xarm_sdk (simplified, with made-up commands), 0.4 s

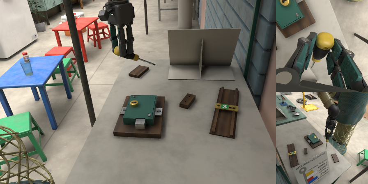R 639 82 985, -2 0 -100, -52 85 1, 32. Camera 638 -699 1276, 4 85 -52, 99 -10 -8
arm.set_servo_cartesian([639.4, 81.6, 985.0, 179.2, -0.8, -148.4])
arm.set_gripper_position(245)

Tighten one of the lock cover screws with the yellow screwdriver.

arm.set_servo_cartesian([641.1, 55.1, 1023.0, 178.8, -19.9, -119.1])
arm.set_gripper_position(154)
